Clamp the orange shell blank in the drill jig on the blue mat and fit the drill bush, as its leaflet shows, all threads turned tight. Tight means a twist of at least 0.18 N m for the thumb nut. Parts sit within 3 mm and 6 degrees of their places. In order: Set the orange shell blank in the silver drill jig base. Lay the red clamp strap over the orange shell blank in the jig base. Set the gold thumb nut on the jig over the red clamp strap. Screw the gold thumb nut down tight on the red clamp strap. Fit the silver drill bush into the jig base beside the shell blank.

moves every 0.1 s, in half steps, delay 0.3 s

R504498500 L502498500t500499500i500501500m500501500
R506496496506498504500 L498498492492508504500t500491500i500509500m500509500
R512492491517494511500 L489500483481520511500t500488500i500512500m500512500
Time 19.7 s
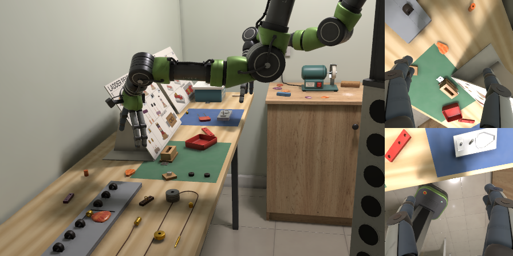C519 R549605662491600503531500595126t500425646i512574647m488574647e626540623 L446605552488599502447492584126t500575645i512426647m488426647e548549532

R523488483533488520500 L476500469465538520500t500489500i500511500m500511500
R535482474552484529500 L464498458449556527500t500489500i500511500m500511500
R548478465564482535500 L454492454440570531500t500489500i500511500m500511500
R556474459572480536500 L448486457434580531500t500489500i500511500m500511500
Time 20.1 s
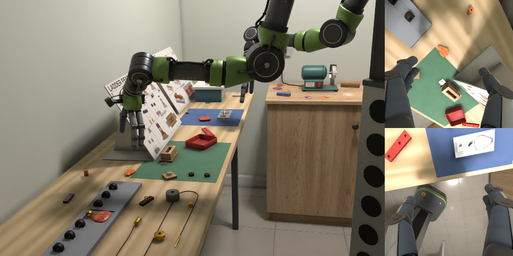C519 R549605662488599508529496595126t500425646i512574647m488574647e628541621 L444606551485599497453495588111t500565646i512436647m488436647e548549532

R564474455576474534500 L446480465431584530500t500489500i500511500m500511500
R568474452580470530500 L445476475431588528500t500489500i500511500m500511500
R572474450583462524500 L443472487431592524500t500489500i500511500m500511500
R577472448587456518500 L448472499433596519500t500489500i500511500m500511500
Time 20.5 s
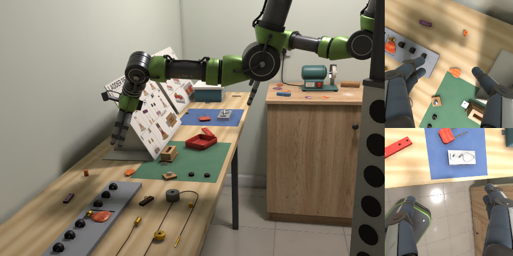C519 R556601657467586539523467591126t500425646i512574647m488574647e646550604 L436605543462589475489523597085t500552646i512449647m488449647e546549533

R583472444590448507500 L452474510435598513500t500489500i500512500m500512500
R589472441590440495500 L459476518434598509500t500488500i500512500m500512500
R593472439589434481500 L467480528436600505500t500496499i500503499m500503499
R597472439586430468500 L478486533438600501500t500486497i500510498m500510498
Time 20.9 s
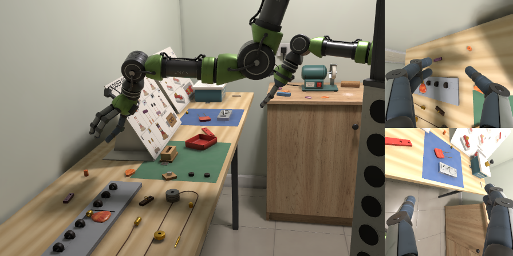C519 R567596649446554564511429570126t500425646i512574647m488574647e673551587 L426600540436571471531559574059t500538646i512463647m488463647e542548534

R595472439580430452500 L486492537440600495500t500496499i500503499m500503499
R593472441575432440500 L496498538439600491500t500488497i500510498m500510498
R589472443569434430500 L506504536441600485500t500502501i500499501m500499501
R585474448562436427500 L516510533443598481500i500499501m500499501
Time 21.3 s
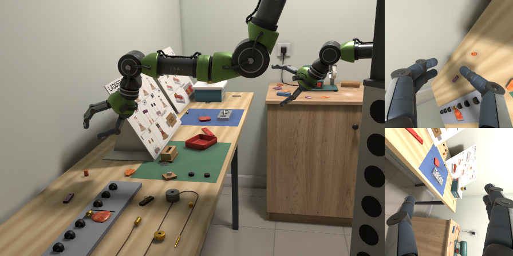C519 R582591639425529560482405524126t500425646i512574647m488574647e697544578 L419597545421561489558579521036t500526644i512473646m488473646e539546535

R580476450558438423500 L525514527445596475500
R576478452558440423500 L533516520446592471500t500503501
R572480454558438425500 L541516512448588467500
R568482456561434431500 L546514504450586465500
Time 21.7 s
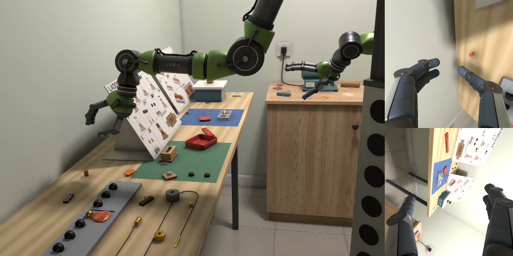C519 R597586629419541542446420473126t500425646i512574647m488574647e713535578 L420598552427567512558570459033t500525645i512475646m488475646e536545537

R560486461557434439500 L550512493452582460500
R550490467551436449500 L553508487454576458500
R537498476540450464500 L553504479456570456500
R523508485527466479500 L553498475460566456500
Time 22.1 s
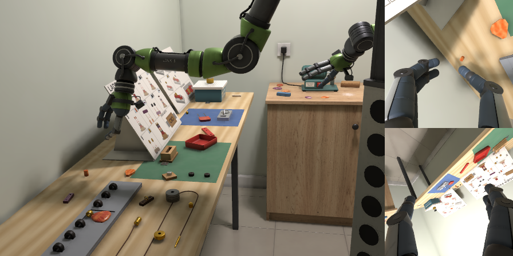C519 R609584621428562530439463430126t500425646i512574647m488574647e723529595 L427601554451584521536542417036t500527646i512474646m488474646e533544539

R512512491513482489500 L551494471464558458500
R506508494506492496500 L545490472468550462500
R504504496 L535496474476536471500
L523504481485524481500
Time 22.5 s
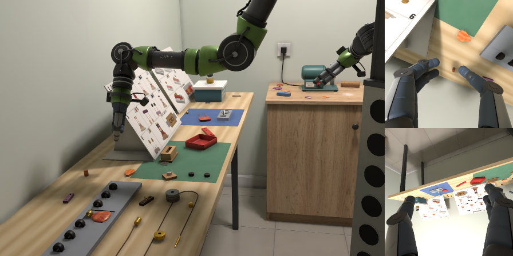C519 R615584617434571525457492410126t500425646i512574647m488574647e723525616 L436602551481597512504513401036t500527646i512474646m488474646e530542541

L513510489491512488500
hold
hold
hold
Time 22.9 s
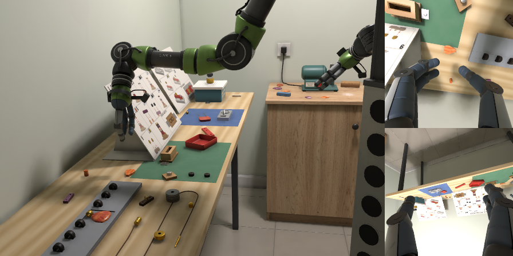C519 R615585617434571525459494409126t500425646i512574647m488574647e723525618 L442602547499600501485501401036t500527646i512474646m488474646e529542542

hold
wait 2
R504498496 L502498498
L504496498
hold
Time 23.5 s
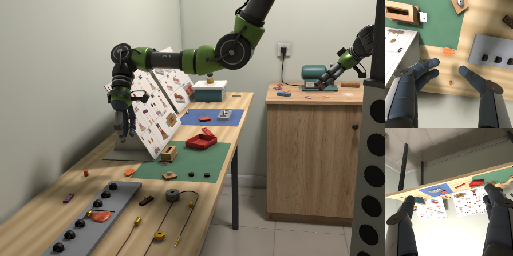C519 R615585617434571525459494409126t500425646i512574647m488574647e723525618 L443603546500600500484500401036t500527646i512474646m488474646e529541542

hold
hold
R502502498 L502500498
R502510498e500512502 L502510498e500512500
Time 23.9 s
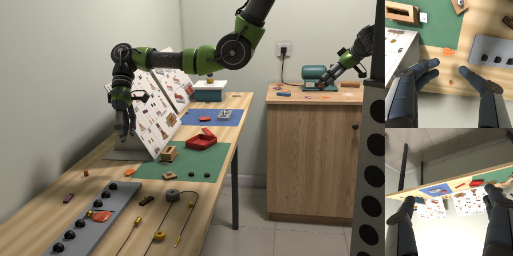C519 R615585616434571525459494409126t500425646i512574647m488574647e722525619 L443603546500600500484500401036t500527646i512474646m488474646e529542542

R502528498e500528502 L502528498e500528500
R502546498e500544500 L502546498e500544500
R502560498e498552500 L500560500e500550500
R502562498e498554498 L500562500e498552500
R502558498e500554500 L500556500e500552500
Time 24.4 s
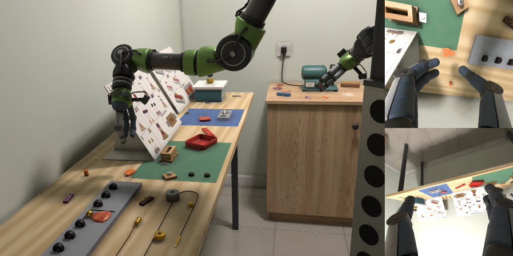C519 R615586616434571525459494409126t500425646i512574647m488574647e722527619 L443605546500600500484500401036t500527646i512474646m488474646e529543542

R502548498e502552500 L502546498e502554500
R502534498e504546500 L502532498e502550500
hold
hold
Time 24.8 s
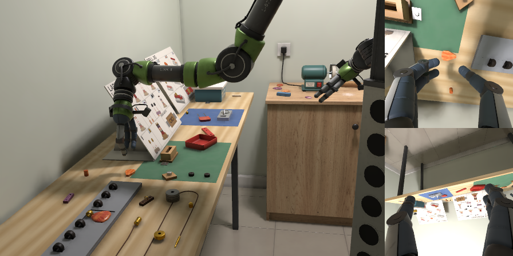C519 R615597616434571525459494409126t500425646i512574647m488574647e722536619 L443615546500600500484500401036t500527646i512474646m488474646e529552542

hold
hold
L502514498
L502528500
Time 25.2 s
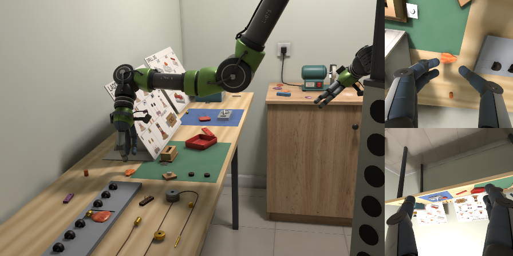C519 R615601616434571525459494409126t500425646i512574647m488574647e722541620 L443619546500600500484500401036t500527646i512474646m488474646e529558542

L500544500
L500550500502500502500
L500546498
L502536498
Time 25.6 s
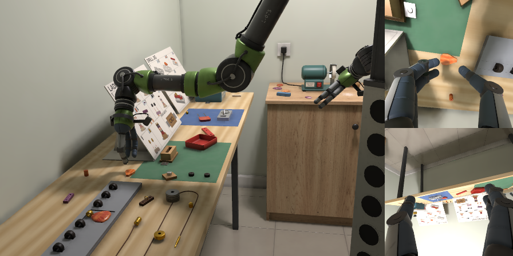C519 R615601616434571525459494409126t500425646i512574647m488574647e722541620 L443622546500600500484500401036t500527646i512474646m488474646e529558542

L502524498
L502516500
L502510500
L502506500
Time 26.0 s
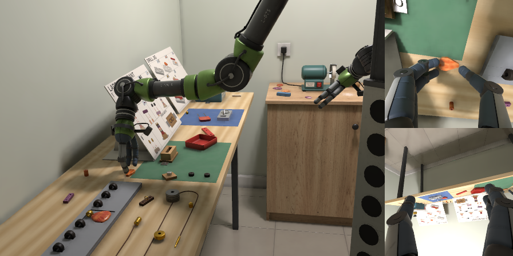C519 R615601616434571525459494409126t500425646i512574647m488574647e722541620 L443629546500600500484500401036t500527646i512474646m488474646e528557542

hold
hold
L502500498
hold
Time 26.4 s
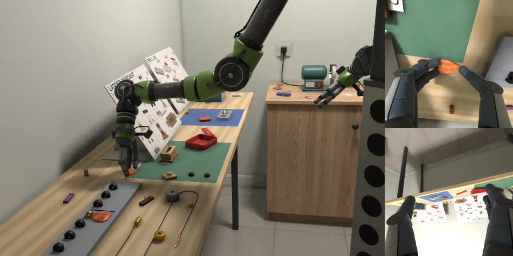C519 R615601616434571525459494409126t500425646i512574647m488574647e722541620 L443631546500600500484500401036t500527646i512474646m488474646e527557542

hold
Lt500499500i500504500m500504500
hold
Li500504500m500505500
Li500499500m500505500
Li500499500m500505500
Lm500505500
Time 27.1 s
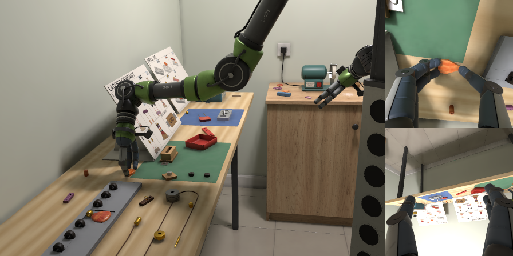C519 R615601616434571525459494409126t500425646i512574647m488574647e722541620 L443632546500600500484500401033t500527646i512477646m488476647e527557542

Lm500506500
Lm500506500
Lm500507499
Lm500507499
Lm500503499
Lt500494498i500504499m500506498
Lt500489497i500508498m500510497
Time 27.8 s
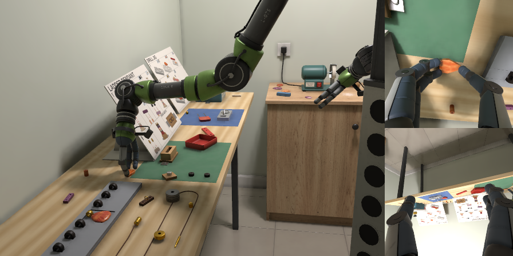C519 R615601616434571525459494409126t500425646i512574647m488574647e722541620 L443631546499600501484501401032t500527646i512476647m488480647e527557542

Lt500486495i500511497m500513495
L502500498i500508498
L502496498
L502490498
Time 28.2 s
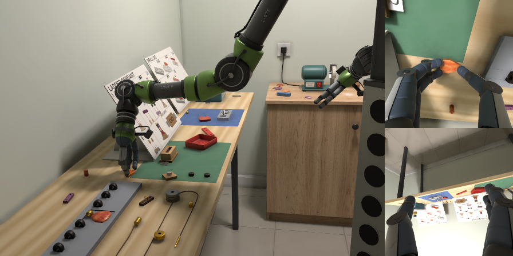C519 R615601616434571525459494409126t500425646i512574647m488574647e722541620 L443631546499600501484500401026t500524645i512480646m488481647e527557542

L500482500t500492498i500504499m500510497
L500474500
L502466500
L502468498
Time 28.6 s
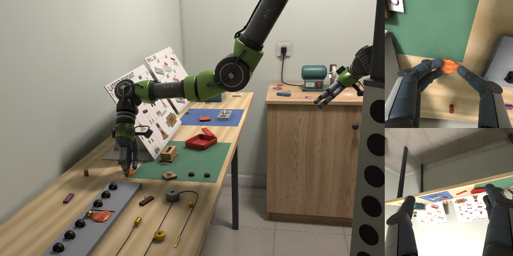C519 R615601616434571525459494409126t500425646i512574647m488574647e722541620 L443631546500600501484500401026t500524644i512480646m488481647e528557542

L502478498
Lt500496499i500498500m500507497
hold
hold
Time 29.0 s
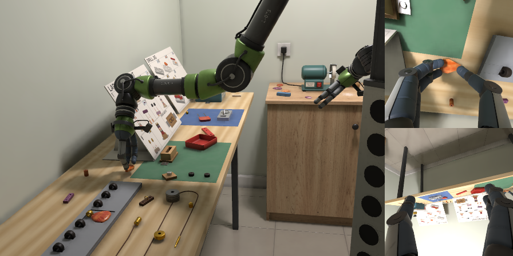C519 R615601616434571525459494409126t500425646i512574647m488574647e722541620 L443626546500600500484500401024t500523644i512483645m488480647e528558542

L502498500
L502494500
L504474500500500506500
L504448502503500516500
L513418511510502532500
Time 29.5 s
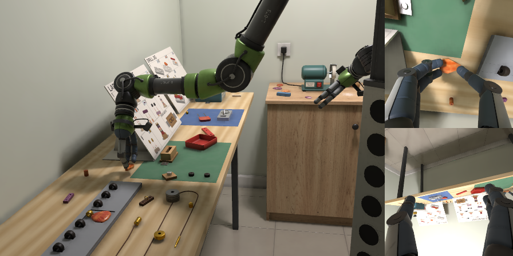C519 R615601616434571525459494409126t500425646i512574647m488574647e722541620 L443625546500600500484500401026t500524645i512481645m488480647e528558542

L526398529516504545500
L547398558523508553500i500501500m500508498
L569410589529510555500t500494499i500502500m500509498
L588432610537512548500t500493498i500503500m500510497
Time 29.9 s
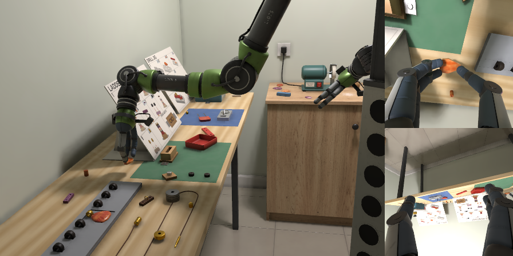C519 R615601616434571525459494409126t500425646i512574647m488574647e722541620 L443618547492600502483501401026t500524645i512481645m488480647e534560541

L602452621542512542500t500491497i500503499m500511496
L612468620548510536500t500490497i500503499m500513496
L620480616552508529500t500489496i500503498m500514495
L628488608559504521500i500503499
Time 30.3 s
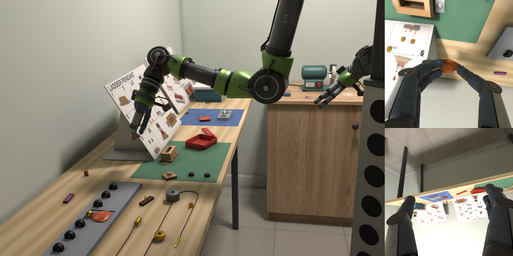C519 R615601616434571525459494409126t500425646i512574647m488574647e722541620 L451603560463591518477509403025t500523645i512483645m488480647e555567537

L633492599565502515500
L639496587570496504500i500501500
L640498577574492498500
L642502565579486488500
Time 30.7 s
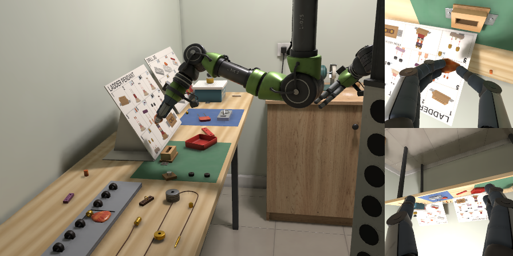C519 R615601616434571525459494409126t500425646i512574647m488574647e722541619 L470598580449575543469531410022t500522644i512486643m488479648e576568527

L641504555583482478500
L638506543586476466500
L632508533586472456500
L621510524583470446500
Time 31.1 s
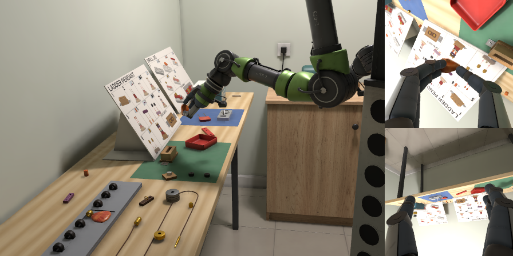C519 R616601616434571525459494409126t500425646i512574647m488574647e722541619 L493597595445551566472564428022t500522644i512487643m488479648e591564511

L609512518579468440500
L591516511571468436500
L573520508559470441500
L546530504540478456500
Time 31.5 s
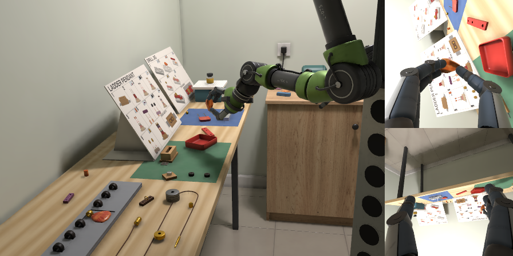C519 R616601616434571525459494409126t500425646i512574647m488574647e722541619 L515597602442527577498594465022t500522644i512487643m488479648e595557493

L526536501523488473500t500492498i500498501m500513496
L510528499509494486500t500497500i500495502m500510497
L504516500504498494500t500498500i500494502m500509497
hold
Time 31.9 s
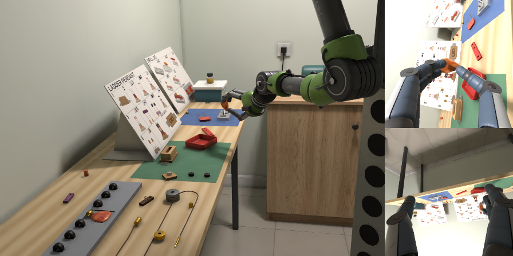C519 R616601616434571525459494409126t500425646i512574647m488574647e722541619 L528599603436520574533595503022t500522644i512487643m488479648e590553483

hold
hold
hold
hold
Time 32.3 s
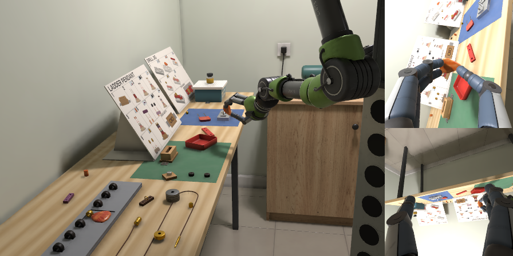C519 R616601616434571525459494409126t500425646i512574647m488574647e722541619 L530603603435521574538592508025t500523645i512482645m488480647e589553483

L498500500
hold
L498502500
L498502500
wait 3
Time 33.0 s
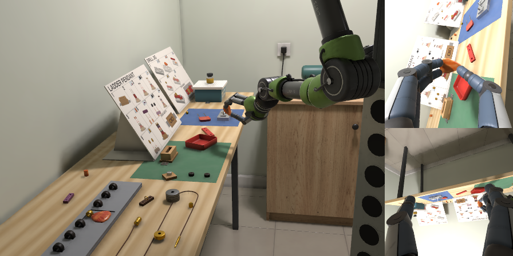C519 R616601616434571525459494409126t500425646i512574647m488574647e722541619 L530603603436521574538592508026t500524645i512481645m488480647e589553483

B501498503
B504492511
B510483523
B516473535
B521464546
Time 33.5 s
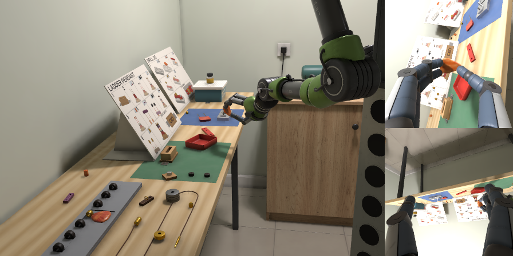C519 R616601616434571525459494409126t500425646i512574647m488574647e722541620 L529603603435521574538592508026t500524645i512481645m488480647e589553484

R503502512 B525457556
B529452565
B533447572
B536444577
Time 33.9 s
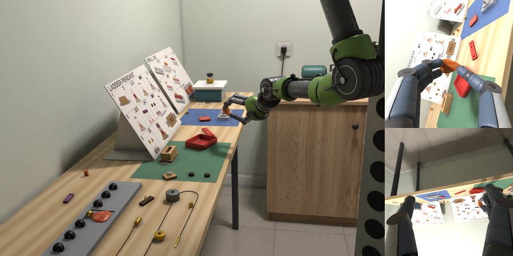C519 R614601624432571519468494406126t500425646i512574647m488574647e720541639 L529603604429520567537592511026t500524645i512481645m488480647e600553491

B537442580
B537442581
B537442580
B536444577
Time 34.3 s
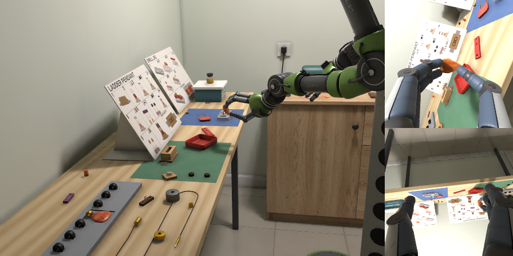C519 R608601644429571505488494401126t500425646i512574647m488574647e709541679 L529603607417520552534592519026t500524645i512481645m488480647e621553510

B533447572
B529452565
B525459557
B520466547
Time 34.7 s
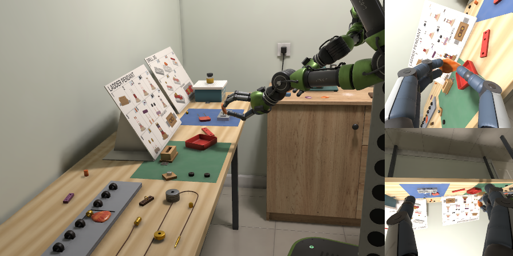C519 R596601664430571488511494401126t500425646i512574647m488574647e686541721 L528603610407521531529592526026t500524645i512481645m488480647e640553537

B515474535
B510482523
B505492511
hold
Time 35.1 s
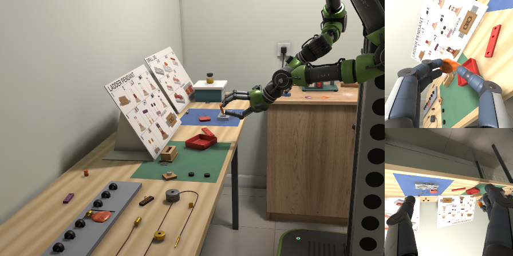C519 R585601676433571477526493404126t500425646i512574647m488574647e663542747 L526603612403521516525592530026t500524645i512481645m488480647e649553558

hold
hold
hold
hold
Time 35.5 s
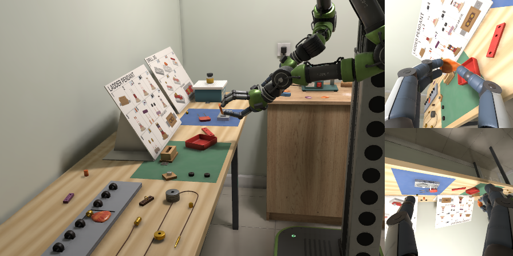C519 R580601680435571473532493405126t500425646i512574647m488574647e656542754 L526603612403521510523592531026t500524645i512481645m488480647e651553564

hold
hold
hold
hold
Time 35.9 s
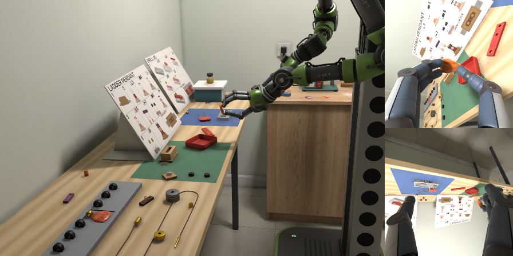C519 R581601679435571474531494405126t500425646i512574647m488574647e657541753 L526603611403521511523592531026t500524645i512481645m488480647e651553564

L503500522518498497500
L505500552538496496500
L505500594566492495500
L506500622584490492500
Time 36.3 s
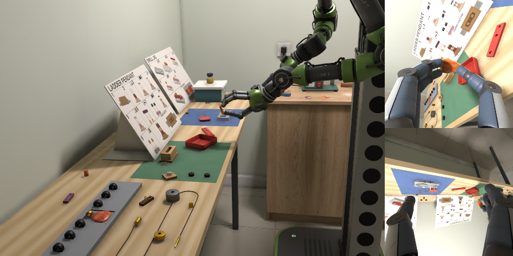C519 R580601679435571474531494405126t500425646i512574647m488574647e657541754 L526603611403521510523592531026t500524645i512481645m488480647e651553564

L509500644591488477500t500495499i500501500
L510498654590490461500t500494498i500502499m500509497
L512498660585488446500t500493498i500503499m500510497
L512498662581488438500t500491497i500503499m500511496
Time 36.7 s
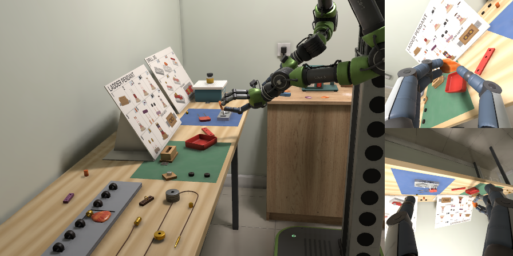C519 R581601679435571474531494405126t500425646i512574647m488574647e657541754 L526603624403520512523578558026t500524645i512481645m488480647e644555558

L510498660573486430500t500490497i500503499m500512496
L510500652562486425500t500489496i500504499m500514495
L507500636540490420500t500489496i500503499
L504500620518496417500
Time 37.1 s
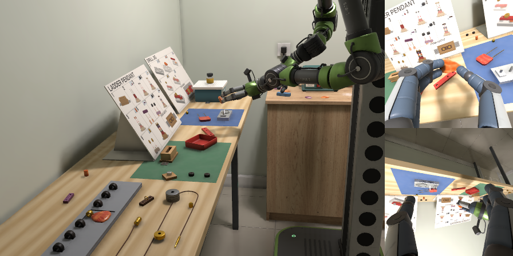C519 R580601679435571474531494405126t500425646i512574647m488574647e657541754 L528604650409537519531532589024t500523645i512483645m488480647e628561559

L501502604496502418500
L501504594484504419500
L500510586474506419500
L498514578468504422500
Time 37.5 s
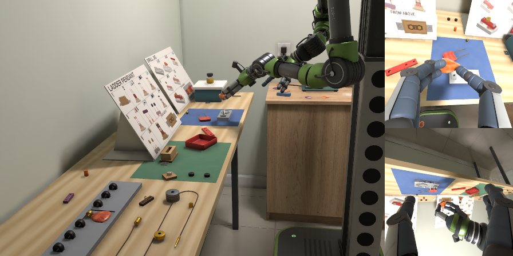C519 R580601679435571474531494405126t500425646i512574647m488574647e657541754 L530605674431567527529492595022t500522644i512487644m488479648e615567573

L497522562466502430500
L498530544467498440500
L499536524474496457500
L501534510483496473500
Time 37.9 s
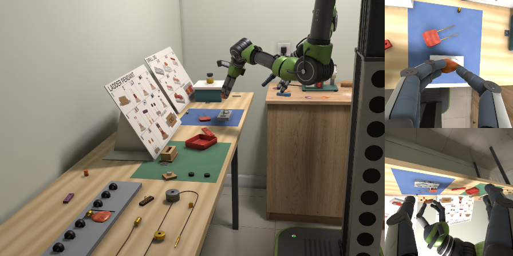C519 R580601679435571474531494405126t500425646i512574647m488574647e657541754 L531608689469594518527491596022t500522644i512487644m488479648e597567596

L502524500491496486500
L502512498t500494498i500497501m500512496
Lt500498500i500494502m500509498
hold
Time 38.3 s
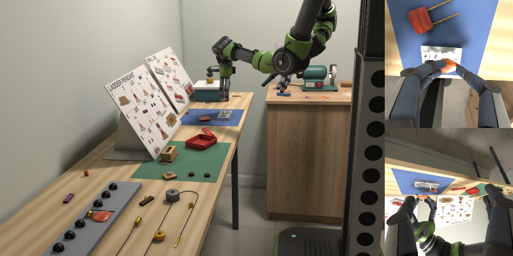C519 R580601679435571474531494405126t500425646i512574647m488574647e657541754 L531614695498600501524499597022t500522644i512487644m488479648e584562611

hold
L504496498505502516500
L506494500508502530500
L512492499510502546500
